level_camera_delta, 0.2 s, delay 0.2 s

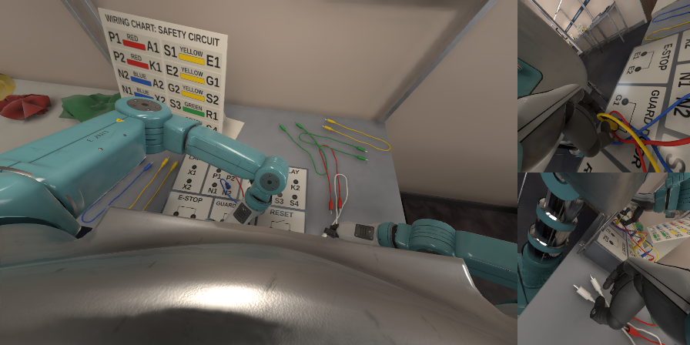R 246 567 54, 0 100 0, -93 0 37, 9, tips 18 30 106, 18 64 108, 7 43 74. L -56 522 86, -2 100 -2, 67 3 74, 0, tips 17 -35 106, 19 -53 108, 6 -45 63. Base. Camera 1425, 0 90 44, 100 0 0

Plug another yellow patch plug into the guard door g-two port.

R500500500t500500500i500500500m500501500 L500514501501499500501t502485492i503515491m500500500 B500500500
